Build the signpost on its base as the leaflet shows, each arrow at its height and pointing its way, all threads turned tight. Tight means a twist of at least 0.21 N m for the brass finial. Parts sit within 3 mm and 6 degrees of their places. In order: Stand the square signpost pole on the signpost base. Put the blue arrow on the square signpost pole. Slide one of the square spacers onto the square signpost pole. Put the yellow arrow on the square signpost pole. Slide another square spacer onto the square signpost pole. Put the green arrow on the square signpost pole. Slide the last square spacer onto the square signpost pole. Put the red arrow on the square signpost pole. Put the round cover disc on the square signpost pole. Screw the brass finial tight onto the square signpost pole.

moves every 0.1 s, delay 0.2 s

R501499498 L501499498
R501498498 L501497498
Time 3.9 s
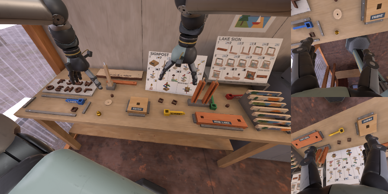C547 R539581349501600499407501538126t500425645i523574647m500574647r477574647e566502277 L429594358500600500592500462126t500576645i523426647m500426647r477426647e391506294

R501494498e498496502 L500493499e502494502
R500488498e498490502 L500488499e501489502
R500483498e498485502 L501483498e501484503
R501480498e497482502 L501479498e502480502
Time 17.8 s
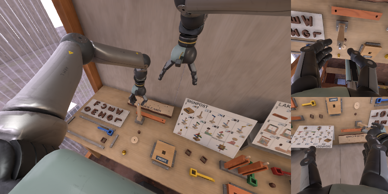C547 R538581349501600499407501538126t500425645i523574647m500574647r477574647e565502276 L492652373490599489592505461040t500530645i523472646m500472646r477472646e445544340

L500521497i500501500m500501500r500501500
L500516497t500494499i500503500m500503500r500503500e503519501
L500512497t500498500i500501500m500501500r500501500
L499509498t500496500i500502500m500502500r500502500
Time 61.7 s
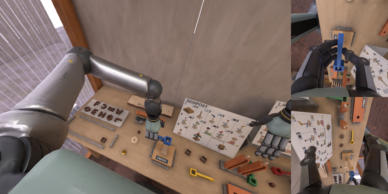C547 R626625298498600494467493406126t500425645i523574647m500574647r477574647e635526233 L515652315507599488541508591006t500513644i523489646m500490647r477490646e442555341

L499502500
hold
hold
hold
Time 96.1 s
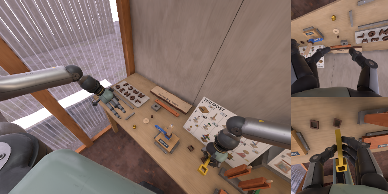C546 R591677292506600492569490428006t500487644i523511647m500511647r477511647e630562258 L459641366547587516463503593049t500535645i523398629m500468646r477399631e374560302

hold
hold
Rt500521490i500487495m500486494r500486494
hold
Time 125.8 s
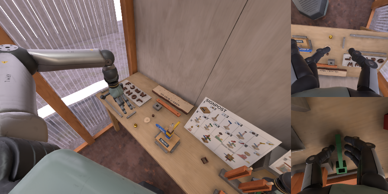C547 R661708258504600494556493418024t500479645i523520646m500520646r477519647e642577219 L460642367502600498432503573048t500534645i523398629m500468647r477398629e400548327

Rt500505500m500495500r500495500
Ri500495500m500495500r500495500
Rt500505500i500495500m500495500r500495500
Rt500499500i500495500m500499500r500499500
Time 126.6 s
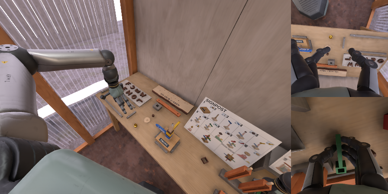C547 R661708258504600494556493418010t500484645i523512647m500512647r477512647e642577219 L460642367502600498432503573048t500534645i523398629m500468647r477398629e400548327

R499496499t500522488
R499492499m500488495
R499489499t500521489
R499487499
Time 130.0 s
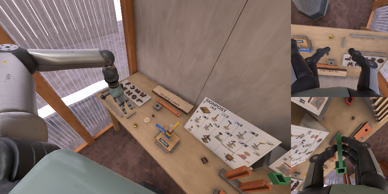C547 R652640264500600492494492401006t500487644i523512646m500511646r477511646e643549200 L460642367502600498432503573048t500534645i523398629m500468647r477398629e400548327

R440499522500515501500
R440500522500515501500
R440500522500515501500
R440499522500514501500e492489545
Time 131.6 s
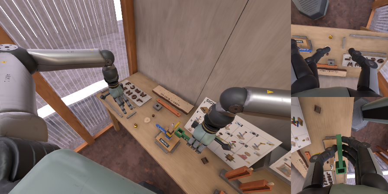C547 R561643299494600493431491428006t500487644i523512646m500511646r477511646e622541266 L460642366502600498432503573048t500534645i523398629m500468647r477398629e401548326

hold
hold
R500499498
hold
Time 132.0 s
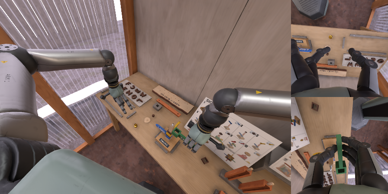C547 R559645300494600493430491429006t500487644i523512646m500511646r477511646e620542268 L460642366502600498432503573048t500534645i523398629m500468647r477398629e401548326

hold
hold
hold
R503500498
hold
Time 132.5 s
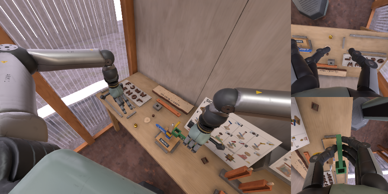C547 R559645300494600493431491429006t500487644i523512646m500511646r477511646e620542268 L460642366502600498432503573048t500534645i523398629m500468647r477398629e401548326

hold
hold
R501499505
R501500513
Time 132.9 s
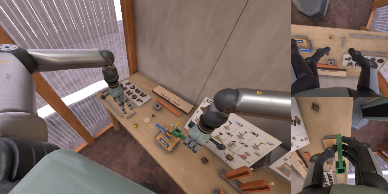C547 R560645300494600493431491429006t500487644i523512646m500511646r477511646e620543268 L460642366502600498432503573048t500534645i523398629m500468647r477398629e401548326

R501501519
R501501523
R501500523
R501500519500500500500
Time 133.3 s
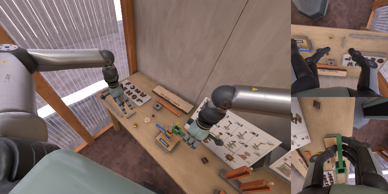C547 R560645305494600493431490429006t500487644i523512646m500511646r477511646e618543270 L460642367502600498432503573048t500534645i523398629m500468647r477398629e401548326

R501500513e490497508
R501500508e492497506
R501499504e495501504
hold
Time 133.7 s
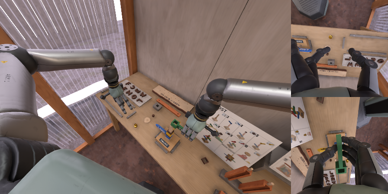C547 R560646314494600492431490429006t500487644i523512646m500511646r477511646e614543274 L460642366502600498432503573048t500534645i523398629m500468647r477398629e401548326

hold
hold
R499500500
R498500501500500500500
R497501501499500500500
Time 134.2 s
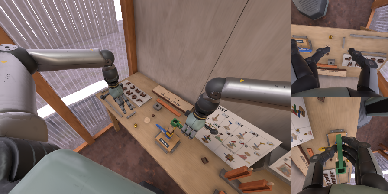C547 R560646316494600492431490429006t500487644i523512646m500511646r477511646e613543275 L460642366502600498432503573048t500534645i523398629m500468647r477398629e401548326

R498503501
R499508499
R500512498
R501512499
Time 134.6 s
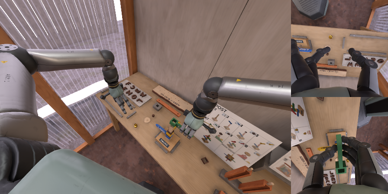C547 R559647317494599491431490429006t500487644i523512646m500511646r477511646e612543276 L460642366502600498432503573048t500534645i523398629m500468647r477398629e401548326

R501510499
R501507498
R501505498
R501504498t500520490i500487494
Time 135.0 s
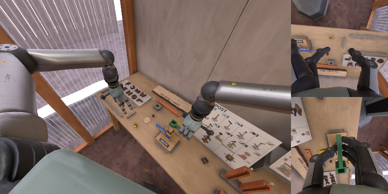C547 R559652317494599491431490429006t500487644i523512646m500511646r477511646e611547277 L460642366502600498432503573048t500534645i523398629m500468647r477398629e401548326

R500505498
R500505499
R501504499
hold
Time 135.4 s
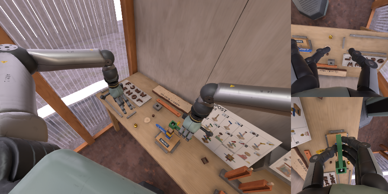C547 R559655317494599492431490429006t500487644i523511646m500511646r477511646e611548277 L460642366502600498432503573048t500534645i523398629m500468647r477398629e401548326

hold
hold
R500502498
R500506499
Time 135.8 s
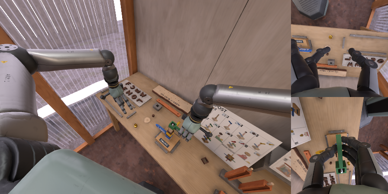C547 R559656317494599491431490429006t500487644i523511646m500511646r477511646e611549278 L460642366502600498432503573048t500534645i523398629m500468647r477398629e401548326

R501509499
R501511498
R500514498
R500516499
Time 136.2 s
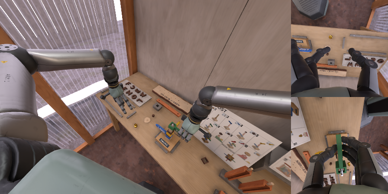C547 R559660317494599491431490429006t500487644i523511646m500511646r477511646e611552278 L460642366502600498432503573048t500534645i523398629m500468647r477398629e401548326

R501518498
R501519498
R501515499
R500509498500501500500
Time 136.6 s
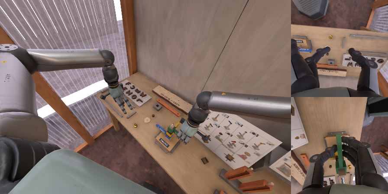C547 R559667317494599491431490429006t500487644i523511646m500511646r477511646e610555279 L460642366502600498432503573048t500534645i523398629m500468647r477398629e401548326

R500504498
hold
R501500499
hold
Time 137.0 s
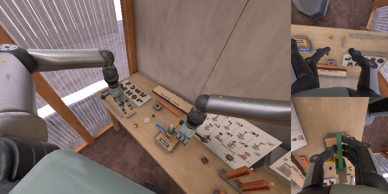C547 R559670317494599491430490429006t500487644i523511646m500511646r477511646e609559280 L460642366502600498432503573048t500534645i523398629m500468647r477398629e401548326

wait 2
Rt500511496i500494498m500494498r500493498
R501499498t500499500i500499500m500499500r500499500e497496503
Ri500501500m500501500r500501500e497496503
R500499499
Rt500500499i500501499m500501499r500501499
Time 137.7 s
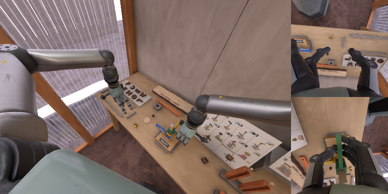C547 R559671317494599492430490429008t500486645i523512646m500512647r477511647e609558280 L460642366502600498432503573048t500534645i523398629m500468647r477398629e401548326

Ri500501500m500501500r500501500
Rt500496500i500505500m500506500r500505500
Rt500491500i500508500m500509500r500510500
Rm500507500r500508500
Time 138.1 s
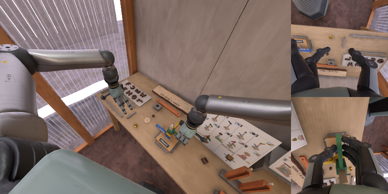C547 R559671317494599491430490429011t500485644i523513646m500513646r477513647e609558280 L460643366502600498432503573048t500534645i523398629m500468647r477398629e401548326

Rt500494500i500505500
Rt500498500m500502500
hold
R501499498
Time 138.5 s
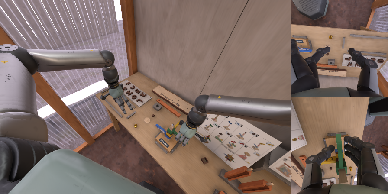C547 R559671317494599491430490429026t500477645i523520646m500521646r477521647e609558280 L460642366502600498432503573048t500534645i523398629m500468647r477398629e401548326

hold
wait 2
R502490497t500496500i500504500m500504500r500504500
R504479495t500493500i500508500m500507500r500507500
R508472491t500490500i500510500m500510500r500510500
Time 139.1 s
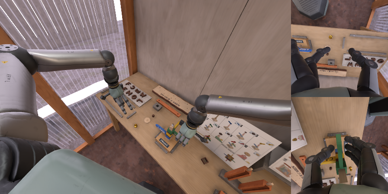C547 R559669316494599491430490429028t500476645i523522646m500522646r477522647e609557279 L460643366502600498432503573048t500534645i523398629m500468647r477398629e401548326

R513471486t500490500i500510500m500510500r500510500
R524481482500503500500
R534496478501507499500
R543515476501511499500
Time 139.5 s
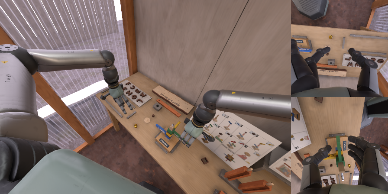C547 R563659313494599492430490430047t500468645i523532646m500532647r477532647e614551275 L460643366502600498432503573048t500534645i523398629m500468647r477398629e401548326

R547529478501515499500e527516470
R547536479502518499500e522519471
R544536481502519499500
R539534483502517499500
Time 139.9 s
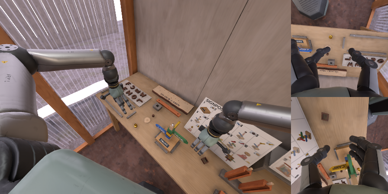C547 R582667304494600494417492444052t500465645i523534646m500534646r477534647e626553263 L460642367502600498432503573048t500534645i523398629m500468647r477398629e401548326

R534532485501514498500e513526476
R527529488501510498500e508525482
R520526491501507499500
R512523495501505499500
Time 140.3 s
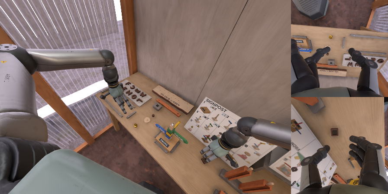C547 R598681297495600498406495465052t500465645i523534646m500534646r477534647e634563251 L460642367502600498432503573048t500534645i523398629m500468647r477398629e400548326

R504518497
R500510498
R500503499
hold
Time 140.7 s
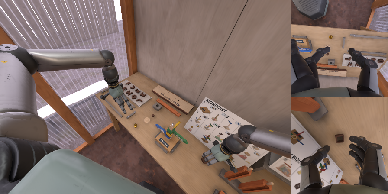C547 R602691295496600498405496470052t500465645i523534646m500534646r477534647e635570248 L460642367502600498432503573048t500534645i523398629m500468647r477398629e400548326

hold
R499506500
R498514501
R497520501
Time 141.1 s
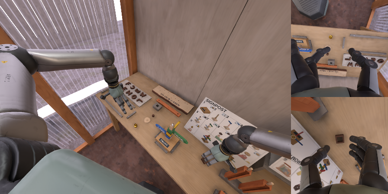C547 R602692295496600499405496470052t500465645i523534646m500534646r477534647e635570248 L460642367502600498432503573048t500534645i523398629m500468647r477398629e401548326

R496522501500499500500
R497522501
R498521501t500501500i500499500m500498500r500498500
R499518500t500502500m500499500
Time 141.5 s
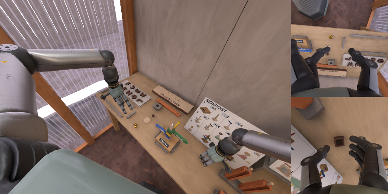C547 R601701296496600498405496470052t500465645i523534646m500534646r477534647e632576251 L460642367502600498432503573048t500534645i523398629m500468647r477398629e401548326

R500515499t500506499i500497500m500497499r500497499
R500512499t500500501i500500501m500500501r500499500e495506505
R500509499t500503500i500498500m500498500r500498500e496504504
Rt500498500i500500501m500500501r500500501e497503503
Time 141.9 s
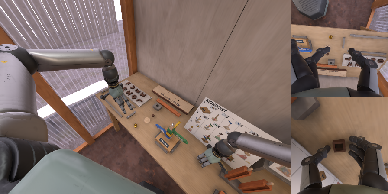C547 R601709297496600498405496470048t500467644i523533646m500532646r477532646e629581253 L460642366502600498432503573048t500534645i523398629m500468647r477398629e401548326

Rt500497501i500499500m500499500
Rr500501500
Rt500497502
Rt500496502
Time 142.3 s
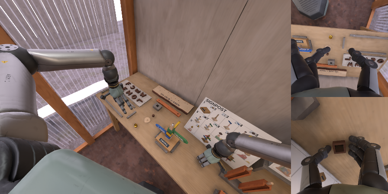C547 R601710297497600499405497470046t500468644i523532647m500532647r477532647e629582255 L460642367502600498432503573048t500534645i523398629m500468647r477398629e401548327

R500500499
R500498499t500499501i500498500m500498500r500498500
R501498499t500504501i500495500m500494500r500494500
Rt500509500i500491500m500491500r500491500
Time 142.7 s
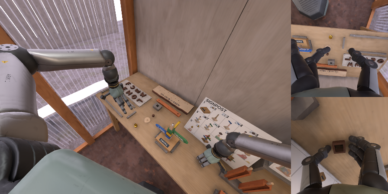C547 R601709297497600499405497470047t500467645i523532647m500532647r477532647e629581254 L460642367502600498432503573048t500534645i523398629m500468647r477398629e401548327

Rt500511500i500489500m500489500r500489500
Rt500504499i500498500m500498500r500498500
R499499499t500508498i500496499m500496499r500496499
Rt500511496i500496498m500494498r500496498
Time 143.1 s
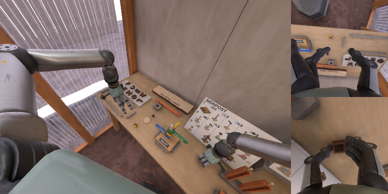C547 R601709297496600499405496470032t500474645i523523647m500524647r477523647e629581253 L460642366502600498432503573048t500534645i523398629m500468647r477398629e400548326

Rm500493498
R500498499i500496499m500492498r500495499
R500496499m500491498r500495499
R500493499t500508498
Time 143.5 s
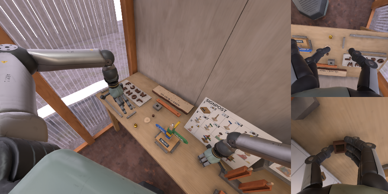C547 R600709297496600499405496470030t500477644i523520645m500524647r477522646e629581253 L460642367502600498432503573048t500534645i523398629m500468647r477398629e401548326

R500490499m500490497
R500487499t500509498
R500485499t500507499i500500501r500498500
R500484499t500505499i500501501m500492498r500499500
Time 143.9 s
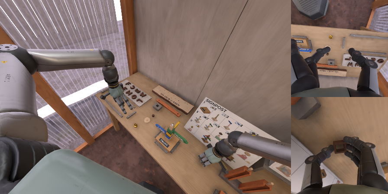C547 R601705297496600499405496470029t500477644i523519645m500524647r477520646e630579252 L460642366502600498432503573048t500534645i523398629m500468647r477398629e401548326

R500486499m500491498r500501501
R500489498t500506498
R500493499
R500496499i500499500m500490498r500498500
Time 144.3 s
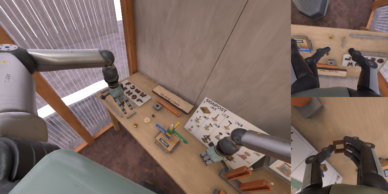C547 R600699297496600499405496470030t500477645i523519646m500524647r477520646e632575251 L460642367502600498432503573048t500534645i523398629m500468647r477398629e401548326

hold
hold
hold
R496491501500499501500
R492482504500498501500e499489506
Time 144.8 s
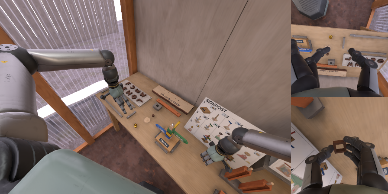C547 R600698297496600499405496470030t500477645i523519646m500524647r477520646e632575251 L460642367502600498432503573048t500534645i523398629m500468647r477398629e401548326

R489474507500497500500
R486468508500496500500
R483463509500495500500
R480458511500494501500
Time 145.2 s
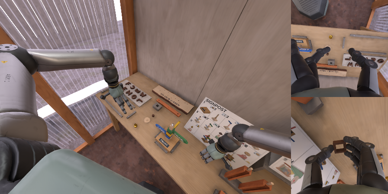C547 R597692299495600499406495467030t500477645i523519646m500524647r477519646e632571252 L460642367502600498432503573048t500534645i523398629m500468647r477398629e400548326

R476453514499493501500
R473450516499492501500t500508498i500498499m500490497r500498499e489472519
R469449519500491501500t500510497m500489496e485471522
R467452520499490500500e481475525
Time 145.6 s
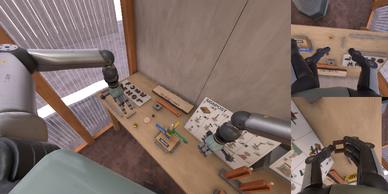C547 R588671305495600498410494457030t500477645i523519646m500524647r477519646e630558258 L460642367502600498432503573048t500534645i523398629m500468647r477398629e400548326

R463456522499490500500e475477529
R460460524499490501500m500489497e473478529
R458465526499491501500e469481530
R457472526499492501500e464486531
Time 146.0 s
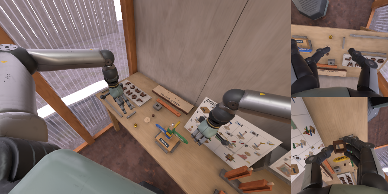C547 R575653313495600497416494446029t500477645i523518645m500524647r477519646e624550266 L460642366502600498432503573048t500534645i523398629m500468647r477398629e401548326

R459481525500493501500e462490529
R462491523500494500500e464497526
R468500519500495500500e468504522
R474507515500496501500e472507518
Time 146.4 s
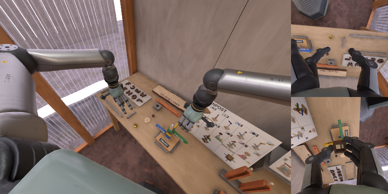C547 R555640326494600495424492435029t500477645i523518645m500524647r477519646e605543281 L460642366502600498432503573048t500534645i523398629m500468647r477398629e401548326

R485513508
R495514502
R500509499501500500500
R501504498
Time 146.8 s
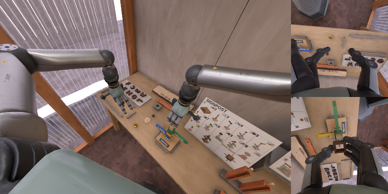C547 R545643332494600494427491432029t500477645i523518645m500524647r477519646e598545286 L460642366502600498432503573048t500534645i523398629m500468647r477398629e401548326

hold
hold
hold
R500500498
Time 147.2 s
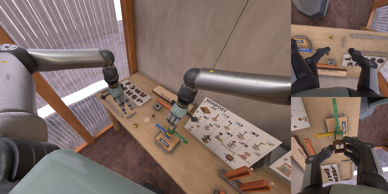C547 R545646333494600494427492432029t500477645i523518645m500524647r477519646e597547286 L460642366502600498432503573048t500534645i523398629m500468647r477398629e401548326

R499501498501500499500
R499501498
R499502497500500499500
R499509497
